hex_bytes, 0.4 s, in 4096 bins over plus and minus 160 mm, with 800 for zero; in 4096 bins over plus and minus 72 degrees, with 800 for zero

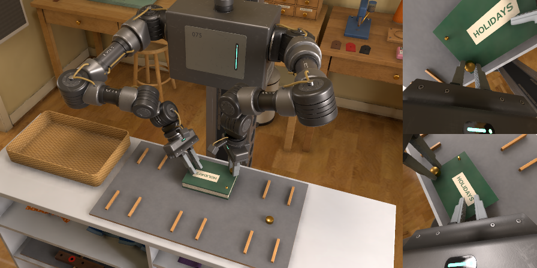R -26 1002 967, 49 76 -43, -66 0 -75, 20. L 99 1000 959, 0 100 0, -33 0 94, 22. Base. Camera 1053, 0 66 75, 100 1 0

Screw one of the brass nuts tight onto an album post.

800800800800800800D16800800800803803DB5E2D800800800
